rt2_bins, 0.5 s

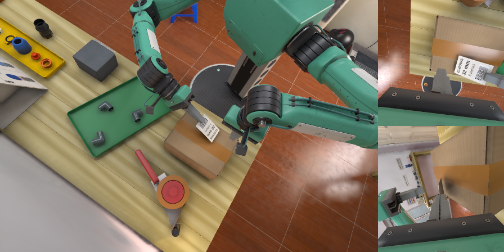R 565 203 152, -31 84 -45, 15 -42 -89, 0. L 520 314 172, 0 1 -100, 34 -94 -1, 0. Base. Camera 812 354 767, -31 -23 -92, -80 59 12

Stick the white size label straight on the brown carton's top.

0 127 130 106 128 128 128 254 134 96 91 128 129 128 255 128 128 128
